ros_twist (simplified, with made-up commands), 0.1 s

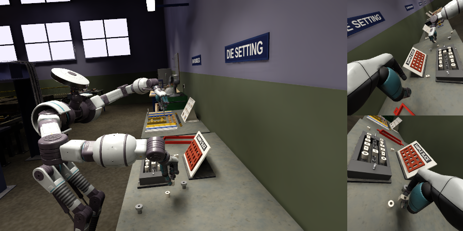R 849 -405 946, 2 3 -100, 37 93 4, 1, tips 21 44 153, 24 75 154, 9 56 79. L 687 295 1186, 15 -14 -98, -74 64 -20, 15, tips 22 -33 153, 23 -83 155, 9 -54 92. Base. Camera 1060 -1370 1497, -17 96 -22, 98 16 -8

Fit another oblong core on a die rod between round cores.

right_twist: {linear: {x: -0.100, y: 0.204, z: 0.042}, angular: {x: 0.00, y: 0.00, z: 0.32}}
right_gripper: {position: 0.001}
right_thumb: {thumb_x: 0.000, thumb_y: 0.000, thumb_z: 0.000}
right_index: {index_x: 0.000, index_y: 0.000, index_z: 0.000}
right_middle: {middle_x: 0.000, middle_y: 0.000, middle_z: 0.000}
left_twist: {linear: {x: 0.000, y: 0.000, z: 0.000}, angular: {x: 0.00, y: 0.00, z: 0.00}}
left_gripper: {position: 0.016}
left_thumb: {thumb_x: 0.000, thumb_y: 0.000, thumb_z: 0.000}
left_index: {index_x: 0.000, index_y: 0.000, index_z: 0.000}
left_middle: {middle_x: 0.000, middle_y: 0.000, middle_z: 0.000}
cmd_vel: {linear: {x: 0.000, y: 0.000}, angular: {z: 0.00}}
